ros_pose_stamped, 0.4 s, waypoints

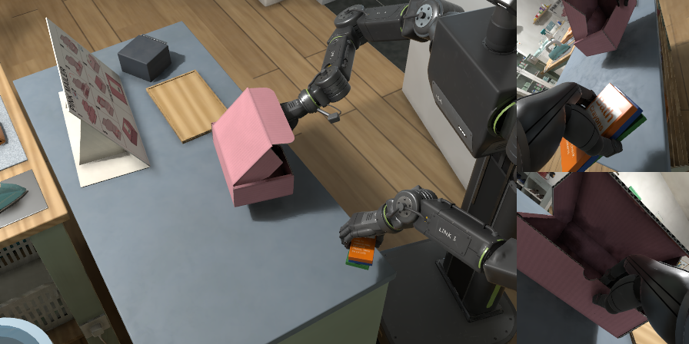R 492 -190 965, 38 3 -92, 92 1 38, 0, tips 13 34 104, 20 44 105, 6 44 105, -8 36 47, -18 35 42. L 392 163 951, 0 0 -100, -81 59 0, 46, tips 13 -7 105, 18 -66 105, 3 -66 105, -10 -66 102, -23 -63 92. Base. Camera 774 888 2089, -14 -65 -75, -96 26 -5
right_pose: {position: {x: 0.4921, y: -0.1899, z: 0.9646}, orientation: {x: 0.688, y: 0.699, z: 0.146, w: 0.128}}
right_gripper: {position: 0.0000}
right_thumb: {thumb_x: 0.0128, thumb_y: 0.0338, thumb_z: 0.1039}
right_index: {index_x: 0.0197, index_y: 0.0437, index_z: 0.1049}
right_middle: {middle_x: 0.0060, middle_y: 0.0437, middle_z: 0.1045}
right_ring: {ring_x: -0.0084, ring_y: 0.0363, ring_z: 0.0471}
right_little: {little_x: -0.0182, little_y: 0.0346, little_z: 0.0425}
left_pose: {position: {x: 0.3923, y: 0.1632, z: 0.9507}, orientation: {x: -0.454, y: 0.891, z: 0.001, w: 0.001}}
left_gripper: {position: 0.0464}
left_thumb: {thumb_x: 0.0127, thumb_y: -0.0073, thumb_z: 0.1046}
left_index: {index_x: 0.0175, index_y: -0.0664, index_z: 0.1051}
left_middle: {middle_x: 0.0029, middle_y: -0.0662, middle_z: 0.1054}
left_ring: {ring_x: -0.0104, ring_y: -0.0663, ring_z: 0.1016}
left_little: {little_x: -0.0226, little_y: -0.0632, little_z: 0.0915}
base: {forward: 0.0000, left: 0.0000, turn_left: 0.000}

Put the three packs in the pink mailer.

right_pose: {position: {x: 0.4950, y: -0.1201, z: 0.9614}, orientation: {x: 0.688, y: 0.699, z: 0.147, w: 0.128}}
right_thumb: {thumb_x: 0.0178, thumb_y: 0.0588, thumb_z: 0.0919}
right_index: {index_x: 0.0156, index_y: 0.0275, index_z: 0.0968}
right_middle: {middle_x: 0.0040, middle_y: 0.0287, middle_z: 0.0955}
right_ring: {ring_x: -0.0085, ring_y: 0.0365, ring_z: 0.0470}
right_little: {little_x: -0.0179, little_y: 0.0347, little_z: 0.0424}
left_pose: {position: {x: 0.3922, y: 0.1636, z: 0.9509}, orientation: {x: -0.454, y: 0.891, z: 0.001, w: 0.001}}
left_gripper: {position: 0.0315}
left_thumb: {thumb_x: 0.0126, thumb_y: -0.0264, thumb_z: 0.1026}
left_index: {index_x: 0.0178, index_y: -0.0580, index_z: 0.1046}
left_middle: {middle_x: 0.0035, middle_y: -0.0593, middle_z: 0.1038}
left_ring: {ring_x: -0.0104, ring_y: -0.0636, ring_z: 0.1014}
left_little: {little_x: -0.0224, little_y: -0.0624, little_z: 0.0916}
base: {forward: 0.0001, left: 0.0002, turn_left: 0.000}
